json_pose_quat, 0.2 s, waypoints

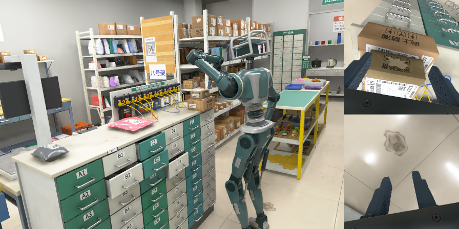R 92 -379 584, -1 -1 -100, 44 90 -1, 34. L 313 71 1230, 29 5 -96, -17 99 1, 90. Base. Camera -894 1686 1515, 70 -67 -24, -70 -71 -6
{"right": {"position": [0.092, -0.379, 0.584], "rotation": [0.003, -0.228, -0.974, 0.004], "gripper": 0.034}, "left": {"position": [0.313, 0.071, 1.230], "rotation": [0.147, -0.082, 0.986, 0.015], "gripper": 0.090}, "base": [0.000, 0.000, 0.000]}

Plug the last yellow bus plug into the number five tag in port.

{"right": {"position": [0.093, -0.378, 0.584]}, "left": {"position": [0.312, 0.072, 1.158]}}
